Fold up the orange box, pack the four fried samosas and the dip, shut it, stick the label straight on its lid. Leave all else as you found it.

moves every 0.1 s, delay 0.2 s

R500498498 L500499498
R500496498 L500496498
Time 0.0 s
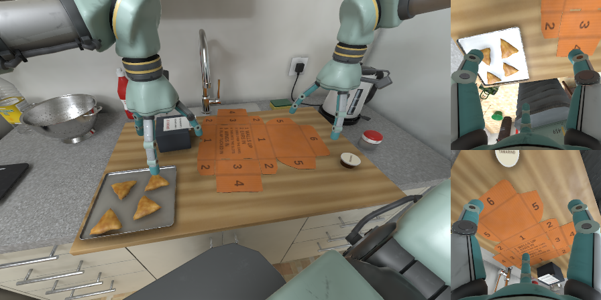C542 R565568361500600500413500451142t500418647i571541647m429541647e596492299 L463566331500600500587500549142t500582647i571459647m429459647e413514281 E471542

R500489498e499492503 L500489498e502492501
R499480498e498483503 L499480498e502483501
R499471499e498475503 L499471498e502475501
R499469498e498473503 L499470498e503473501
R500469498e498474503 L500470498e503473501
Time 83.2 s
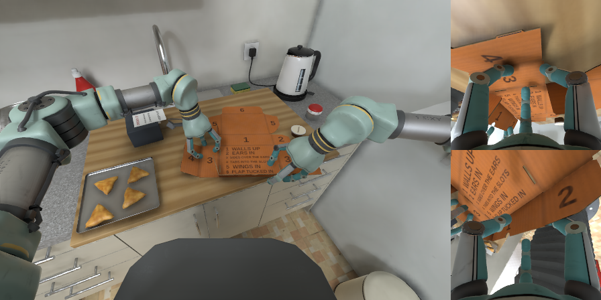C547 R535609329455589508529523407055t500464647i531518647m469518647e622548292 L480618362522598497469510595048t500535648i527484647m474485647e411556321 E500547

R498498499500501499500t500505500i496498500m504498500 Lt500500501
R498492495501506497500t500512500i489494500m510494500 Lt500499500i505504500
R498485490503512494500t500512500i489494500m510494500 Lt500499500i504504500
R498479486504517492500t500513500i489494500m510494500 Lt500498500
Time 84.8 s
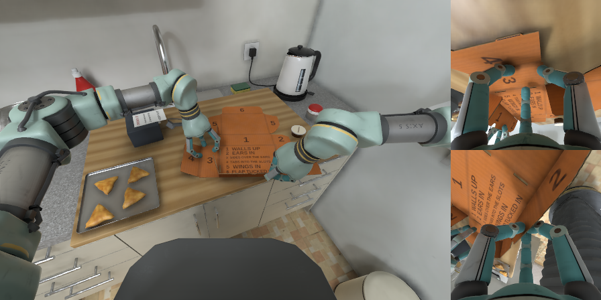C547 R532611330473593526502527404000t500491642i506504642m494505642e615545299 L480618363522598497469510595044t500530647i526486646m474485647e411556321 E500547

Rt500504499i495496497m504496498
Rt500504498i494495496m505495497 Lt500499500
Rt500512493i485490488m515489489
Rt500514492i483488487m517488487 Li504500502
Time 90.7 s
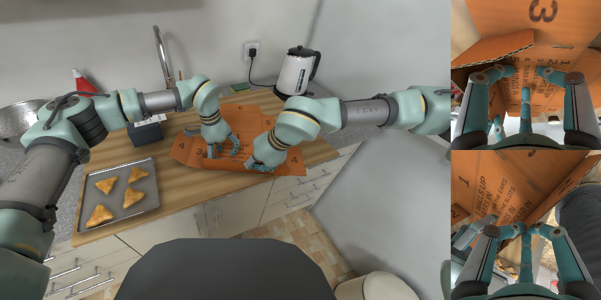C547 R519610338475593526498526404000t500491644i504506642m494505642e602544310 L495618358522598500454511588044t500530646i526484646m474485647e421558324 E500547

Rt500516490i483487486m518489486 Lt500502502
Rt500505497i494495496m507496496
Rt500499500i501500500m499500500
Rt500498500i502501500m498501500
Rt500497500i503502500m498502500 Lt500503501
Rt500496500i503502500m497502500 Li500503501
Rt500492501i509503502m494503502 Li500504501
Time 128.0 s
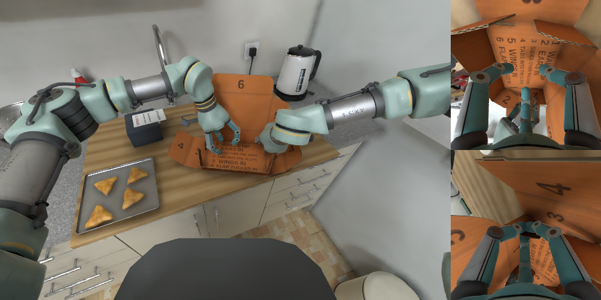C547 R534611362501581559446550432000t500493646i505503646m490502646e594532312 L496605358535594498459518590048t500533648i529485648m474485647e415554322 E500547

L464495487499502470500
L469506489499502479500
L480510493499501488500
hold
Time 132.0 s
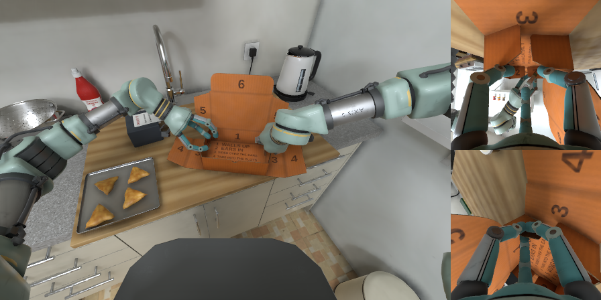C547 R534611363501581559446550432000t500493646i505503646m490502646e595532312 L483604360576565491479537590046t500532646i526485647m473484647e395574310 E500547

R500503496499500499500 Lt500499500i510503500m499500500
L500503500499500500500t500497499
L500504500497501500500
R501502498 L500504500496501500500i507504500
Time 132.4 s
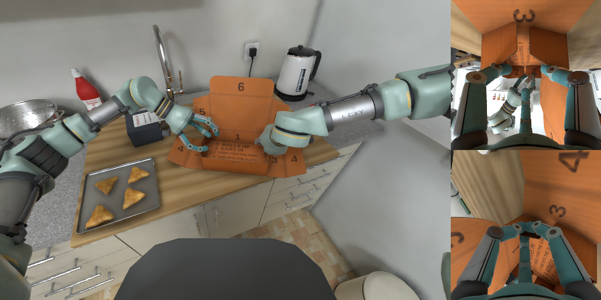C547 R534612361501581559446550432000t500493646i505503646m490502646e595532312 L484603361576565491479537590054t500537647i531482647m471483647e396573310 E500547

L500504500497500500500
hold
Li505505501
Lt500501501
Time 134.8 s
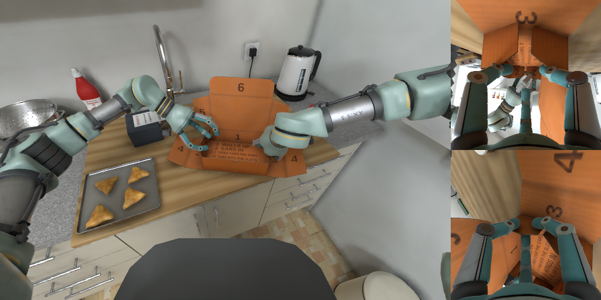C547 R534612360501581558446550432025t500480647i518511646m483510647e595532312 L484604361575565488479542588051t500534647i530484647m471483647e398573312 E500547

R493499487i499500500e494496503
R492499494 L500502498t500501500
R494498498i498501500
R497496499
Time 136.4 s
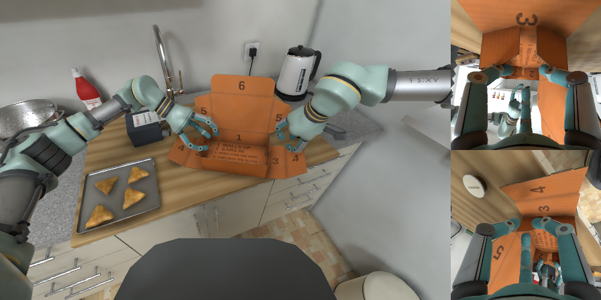C547 R548598352487593534415507448024t500480647i517510646m483510647e613529298 L484604361575565488479542588051t500534647i529483646m471483647e398573312 E500547

R536503497477525525500 Li505501501
R536503496478525524500
R534503496480524522500 Li505501500
R529502496482521520500 L500502498t500501500
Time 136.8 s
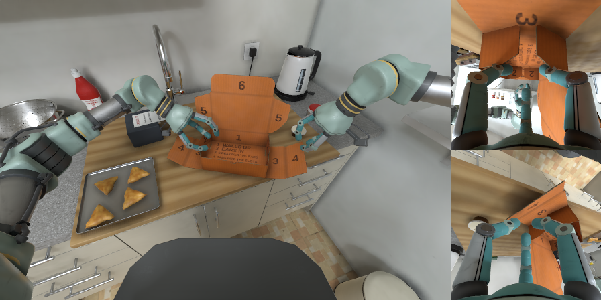C547 R560599351465593515407468481024t500480647i517510646m483510647e624538288 L483604361575565488479542588051t500534647i529483647m471483647e398573312 E500547

R518501497488513513500
R508500498494506506500
R500499499
hold
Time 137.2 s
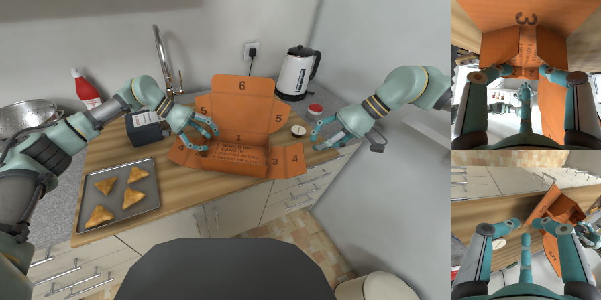C547 R569600350447585507416447510024t500480647i517510646m483510647e629545281 L483604361575565488479542588051t500534646i529483646m471483647e397573312 E500547

hold
hold
hold
Li505500501
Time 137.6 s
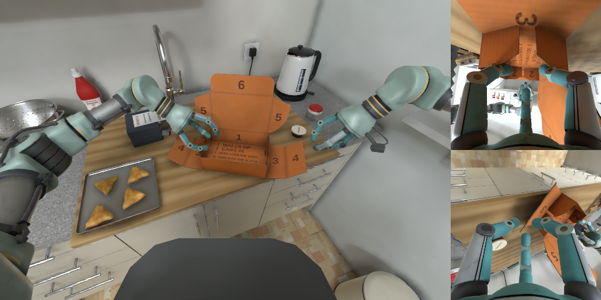C547 R570600350447585506416447511024t500480647i517510646m483510647e629545281 L484604361575565488479542588051t500534646i529483646m471483647e398573312 E500547

Lt500502501
R498498499
hold
hold
hold
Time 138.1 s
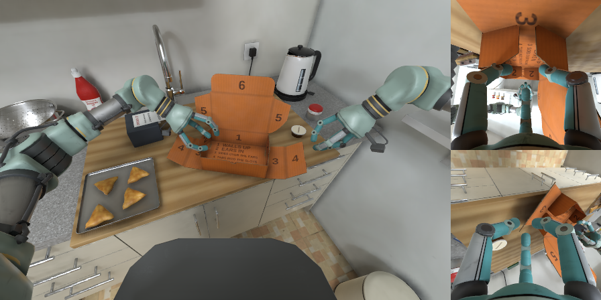C547 R569600350447585506416447511024t500480647i517510646m483510647e629545281 L483604361575565488479542588052t500534647i530483647m471483647e397573312 E500547

R500515491500502498500t500496500i504502500m496502500 L501503498499501499500
R501531484500503496500t500488500i511506500m489507500 L502503498498503500500
R498538483499504495500t500485500i513507500m487508500 L502503497497504500500i504501501
R494532490499504495500 L503503498498504500500
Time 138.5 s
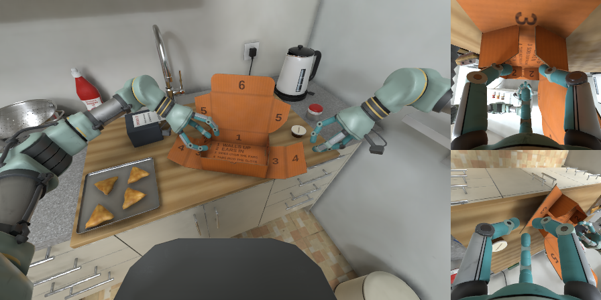C547 R569603349449586507415448512028t500478647i519511646m481511646e629545281 L484604361575564487479542588051t500533647i530483647m471483647e398573312 E500547

R490519496500502498500 L502504498498503500500t500503500
R489507499500501501500 L501504498498502500500i503500500
R486494501501500508500 L500504498i502501500
R483487502503500514500e500503499 Lt500504501i502501500
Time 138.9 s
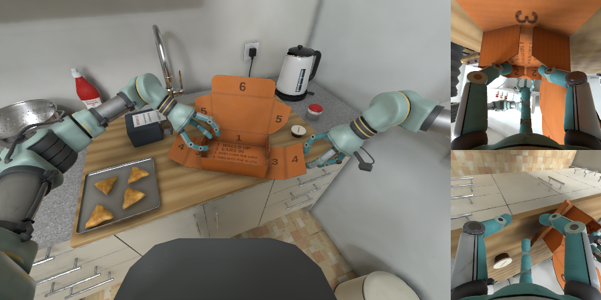C547 R568614346453588508414452516054t500464647i530517646m470518647e630549280 L484604361574565482483544588051t500533646i531483647m471483647e400572314 E500547

R479484503504500517500e501506499 Lt500505501
R476484503504500518500m499501500 Li502501500
R475484504503500517500 Lt500505501
R475484504502500515500 Lt500505501i502501500
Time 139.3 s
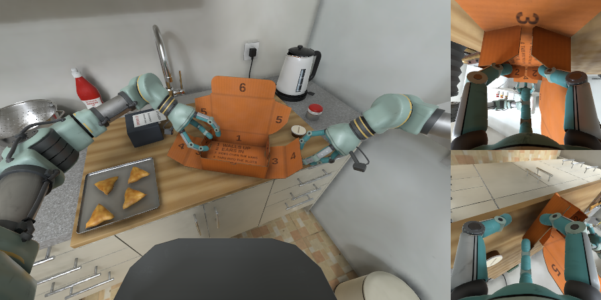C547 R561609347439578511423438514055t500464647i531518646m469518646e631551279 L485604361574565481483545588051t500533646i530483647m471483647e401571314 E500547

R474484504502500512500 Li502501500
R475485504501500508500 Lt500505501
R482489502501500504500 Lt500506501i501501500
hold
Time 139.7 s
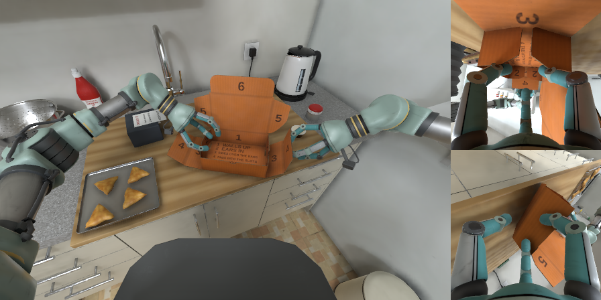C547 R552604349426566513435425512055t500464647i531518646m469518646e630554280 L485604361574565481483545588051t500533646i530483647m471483647e401571314 E500547

hold
hold
R499499500 Li501501500
Rm500500501 Lt500506502
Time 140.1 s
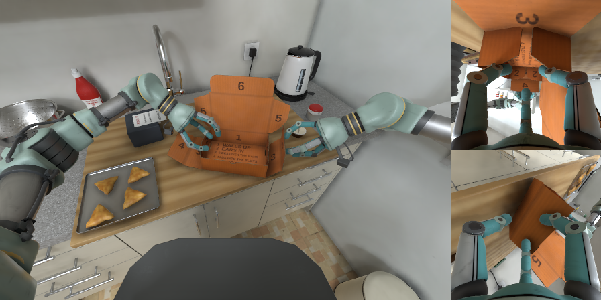C547 R549602349425564514437423512056t500464647i531518646m469518646e630554281 L485604361574565481483544588051t500533646i530483647m471483647e401571314 E500547

R491497501500500499500 Lt500507502i500501500
R478493503499500496500
R465492505499500492500m500501500
R459494507498500489500
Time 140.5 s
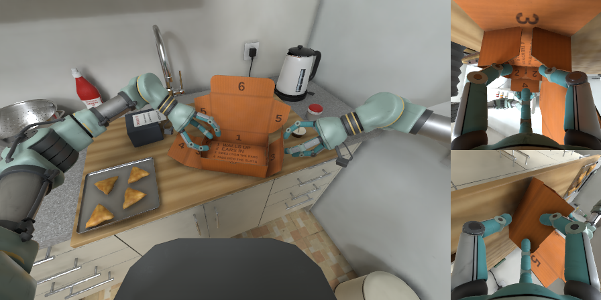C547 R547601349425565514436424512055t500464647i531518646m469518647e629554282 L485604361574565482483544588051t500534647i530483647m471483647e401571314 E500547

R460500506497500486500
R465505505497500482500
R471507504496500477500
R478507503495500472500 Lt500507501
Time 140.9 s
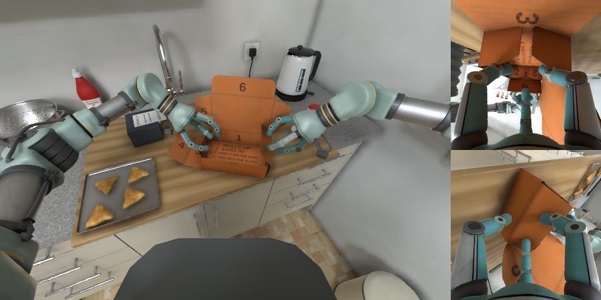C547 R534601352435575511426434514055t500464647i531518646m469519647e622549293 L485604361574565482483544588051t500534647i530483647m471483647e401572314 E500547

R485505502496500475500
R492503501
R497501500499500494500
hold
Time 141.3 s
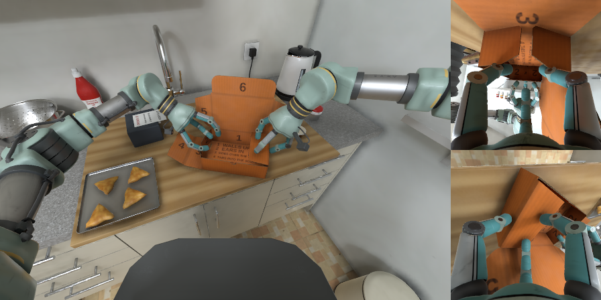C547 R527604353461592507410460516055t500464647i531518646m469518647e607537306 L485604361574565482483544588051t500534647i530483647m471483647e401572314 E500547

Rm499500500
Ri501501501 Lt500507501
Rm499499500 Lt500507500
hold
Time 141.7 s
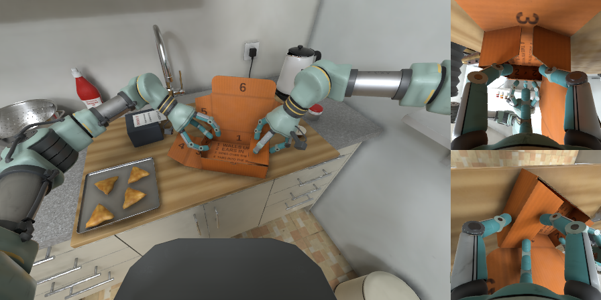C547 R527604353463593507409463517056t500464647i530518646m469519647e604535307 L485604361574565482483544588051t500534647i529484647m471483647e401572314 E500547

R500500500m500499500 Li500500499
Lt500506501
Rt500501499i501500500 Li500499500
R500500500
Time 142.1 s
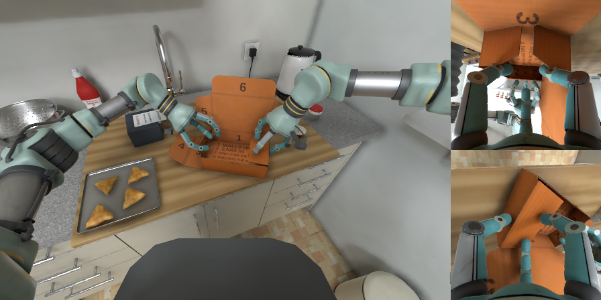C547 R527604353463593506409463517056t500464647i531518647m469518647e604535307 L485604361574565482483544588051t500534646i529484646m471483647e401572314 E500547

Lt500501501i497501500m504502499
Lt500495499i492505498m508505497
Lt500492498i489507496m512507496
Rt500500501 Li493505498m507504498
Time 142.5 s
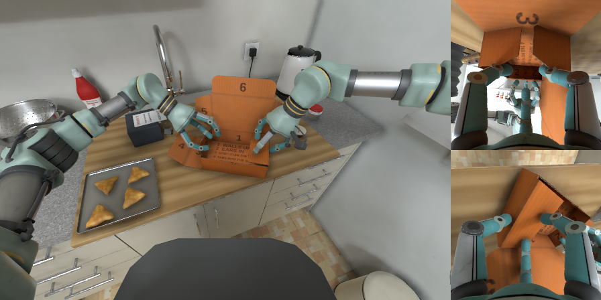C547 R527604353463593506409463517056t500464646i531518647m469518647e604535307 L485604361574565482483544588049t500533646i528483646m472484646e401572314 E500547

Lt500499500i500501500m501500500
R500499498i500500499 Lt500503502i504498502m496497502
Lt500505502i506497502m494497502
Li506497502m495497502
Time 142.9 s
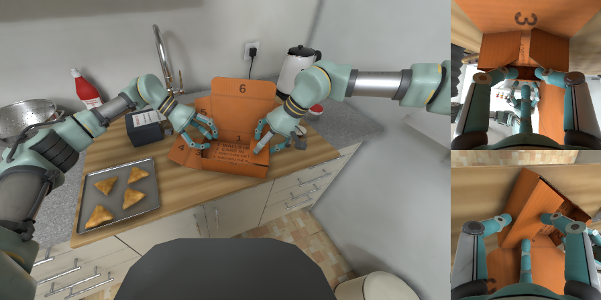C547 R527604353463593506409463517056t500464647i532518647m469518647e604535307 L485605361574565481483545588032t500526644i520488644m480488644e401572313 E500547

Lt500504501m496498501
Ri500500501 Lt500504501i503499501
Lt500504501i503499500m498499500
hold
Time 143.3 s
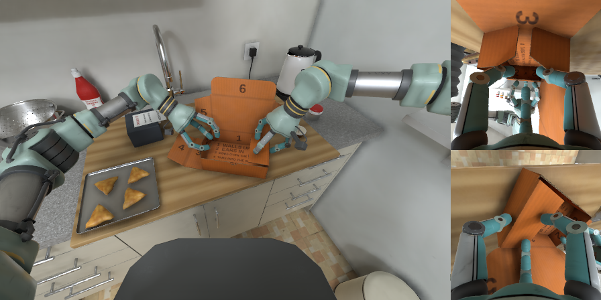C547 R527604353463593507409462517057t500464647i532518646m468518647e604535307 L485605361574564481484545588042t500528645i525485646m474485646e401572314 E500547

Ri499500500 Lt500504501
Lm499499500
hold
Rm501500500 Lt500504501
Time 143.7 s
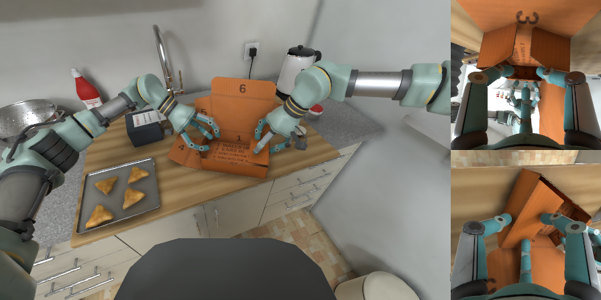C547 R527604353463593507409463517057t500464647i532518647m468518647e604535307 L485605361574564481484545588045t500529645i527484646m473484646e401572314 E500547

R500499499500500501500t500507500i495497500m505497500 Lm499500500
R502499498501500503500t500513500i489494500m511494500
R505499498501500505500t500502500i489494500
R505499498501500507500t500499499i489493500m511493500
R505499498501500508500i489493500m511493500 Lt500505501i502499500m499499500
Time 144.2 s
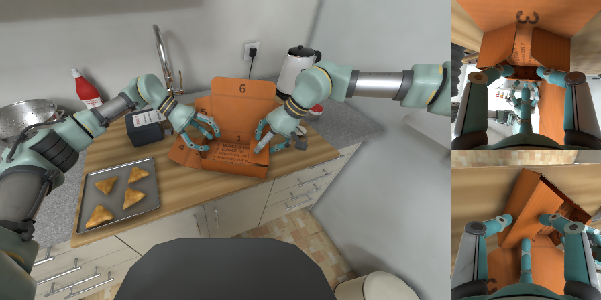C547 R528604353462592507409461517049t500467648i528517647m472517647e605536306 L485604361574564481484545588046t500529645i528484646m472484646e401572314 E500547

R505500498502500508500i489493499m511493499 Lt500506502i502499501
R506501498502500509500t500510498i492495496m508495496
R506501498502500510500t500523493i481488487m519489487 Lt500507502
R506501499502500511500t500528489i477486482m522487482 Lt500507501
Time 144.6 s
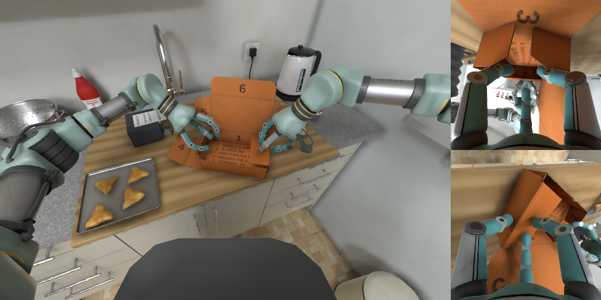C547 R529604352454588508413453516031t500466647i515510647m484510647e610539303 L485604361574564481483544588048t500530646i529483646m471483646e401572314 E500547

R506500498502500511500t500516494i487491491m513492491 Lt500507501
R505500498502500512500t500506498i494497497m506498498 Lt500507501
R504502498502500513500t500497503i499501502m501502503 Lt500507501
R504503498502500513500t500497502i498501501m503502501 Lt500507501
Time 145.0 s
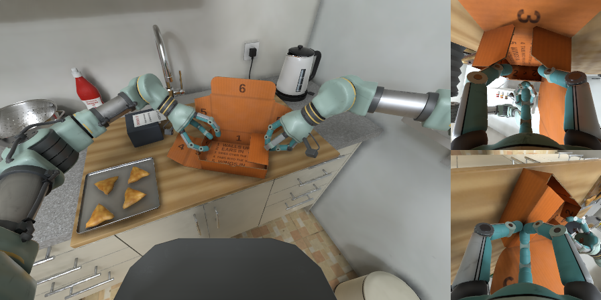C547 R531604352442581511420441514000t500487641i505501640m494500639e616545298 L485604361574565481483544588051t500532646i530483647m471483646e401572314 E500547

R504503498502500511500t500491505i508507506m492507506
R504503499501500509500t500501504i505504505m496504505 Lt500507501
R502502499501500506500t500500501i500500501m500500501
R500501500t500514493i486491491m515491491 Lt500507502
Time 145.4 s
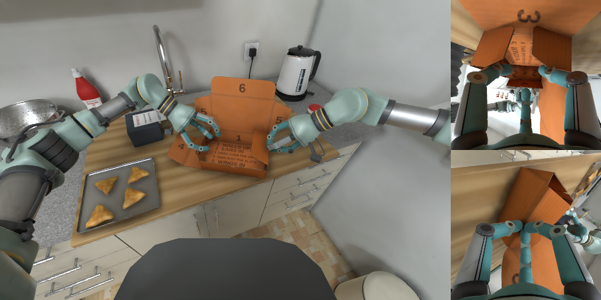C547 R533604352431571513430429513004t500484643i506504642m493503642e621552293 L485604361574565482483544588051t500533646i530483647m471483646e401572314 E500547

Rt500523485i473483478m526483478
Rt500522487i473484477m526484478 Lt500508502
Rt500513493i479490484m520490484
R500499499t500506497i487494491m513494491 L500499499500500500500
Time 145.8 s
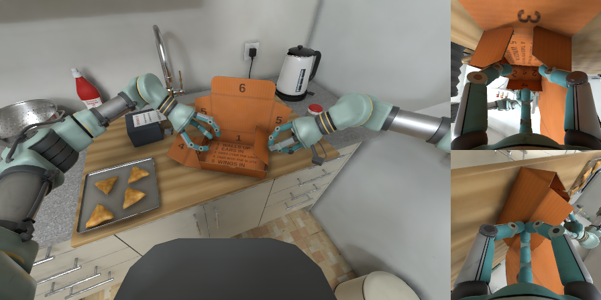C547 R534604352427567514434426512000t500490642i505501642m495501642e623555291 L485604361574565482483544588051t500533647i530483647m471483646e401572314 E500547

Rt500499500i495498497m505498497
Rt500493503i503502502m497503502
Rt500493503i504503503m496503503 L499501499t500505500
Rt500495502i503503502m497503502 Lt500503500
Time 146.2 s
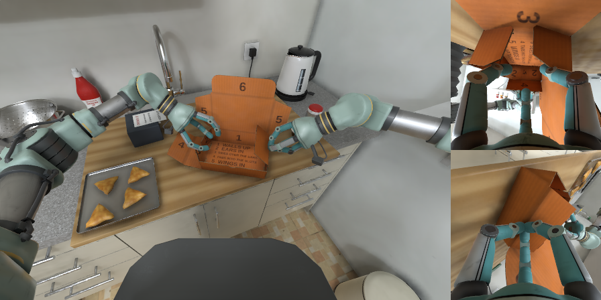C547 R534604352427567513434426512000t500490642i505501642m494501642e623555291 L485603361574565482483543588053t500536647i530483647m471483646e401571314 E500547

R498499499t500506497i492496495m508497495
Rt500518491i480489485m520490485 Lt500501500
Rt500523486i474486477m526486477
R498499499500500501500t500516490i478489481m522489482 Lt500501500
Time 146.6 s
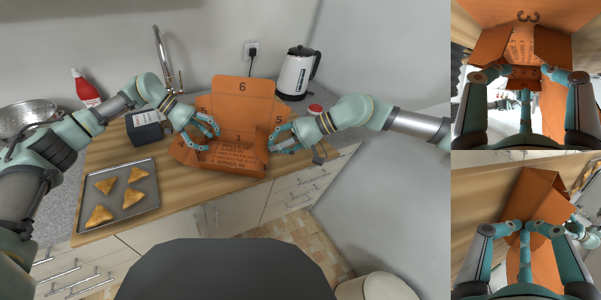C547 R534604352427567513434426512004t500485644i507502643m493502643e623555291 L485603361574565482483543588054t500537647i530483647m471483646e400571314 E500547

R498499498t500493504i508506505m492506505 Lt500501500
Rt500495504 Lt500499500
Rt500495504i509506505m492506505
Rt500500502i505503503
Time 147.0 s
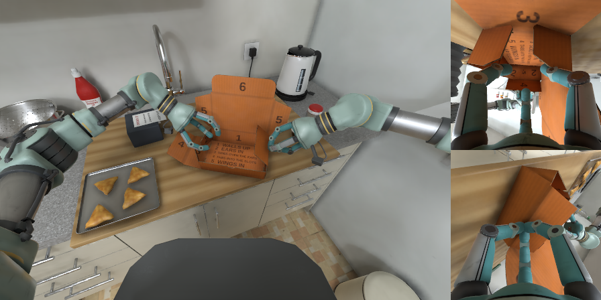C547 R534604352426566513435425512000t500490643i506500642m494500642e623555291 L485604361574565482483544588053t500536647i530483647m471483646e401571314 E500547

Rt500502499i498499499m501500499
Rt500513493i483491489m515492490
Rt500521487i473485479m526486480 Lt500499500
Rt500519488i476487480m524487481
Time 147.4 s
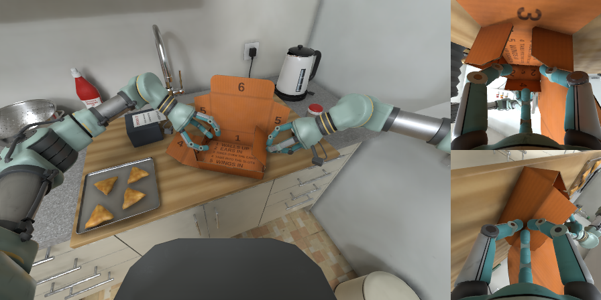C547 R534604351426566513435425512009t500486646i511505646m489505645e623555290 L485604361574565482483544588052t500535647i530483647m471483646e401571314 E500547

Rt500511493i484492488m516492489
Rt500494504i507505505m493505505
Rt500494502i506504503m494504503
R499498498t500496501i504503502m495503502
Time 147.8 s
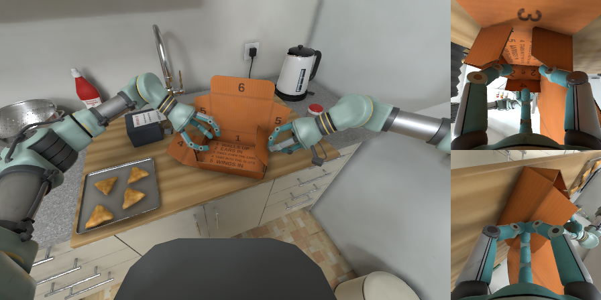C547 R533604351426566513435425512000t500492643i505501642m495501642e623555290 L485604361574565482483544588052t500534647i530483647m471483646e401571314 E500547

Rt500502499i498499499m502499499
Rt500512494i486492491m513492491
Rt500520488i476486481m524487482
R499499499t500520487i475486479m524487480
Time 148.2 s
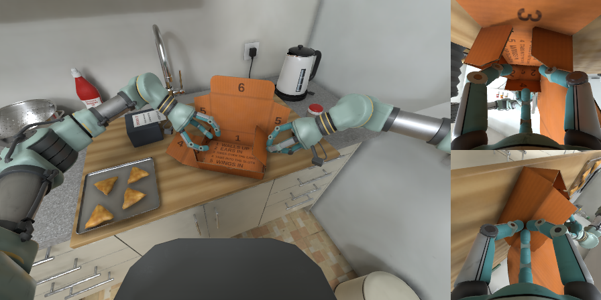C547 R533604351426566513435425512006t500487645i510504645m491504644e623555290 L485604361574565482483544588052t500534647i530483647m471483646e401571313 E500547

Rt500514492i482490486m518490487
Rt500507496i489494493m510494493 L499500498500500499500
Rt500501499i497499498m502499498 L498500498501502495500
Rt500495502i504503503m495503503 L497499498502504491500t500501500
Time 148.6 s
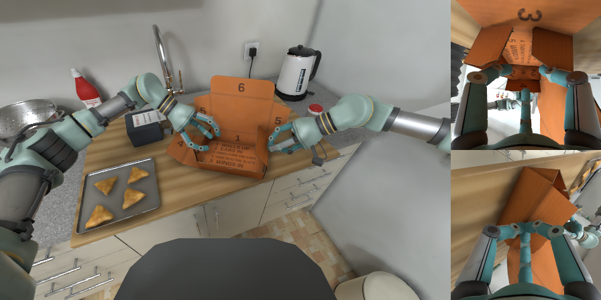C547 R533604351426566513435425512000t500492643i505501642m495501642e623555290 L485604361574565482483544588052t500534647i530483647m471483646e401571313 E500547

Ri504503502 L496499498501504488500
L495499499501504488500
Rt500507497i492495495m508495495 L496499499500503491500
Rt500518490i479488484m520489485
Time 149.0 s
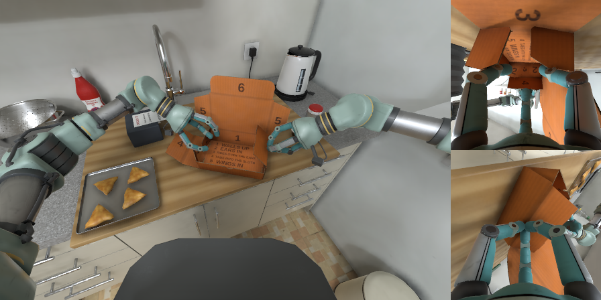C547 R533604351426566513435425512003t500488645i508503644m492503644e623555290 L484604361579559480490543590052t500534647i530483647m471483646e400574312 E500547

Rt500523485i473485477m526486477
Rt500515490i481490485m519490485
Rt500508495i489494492m511494492
Rt500501499i497498498m503498498 Lt500505500i503498500m497498500
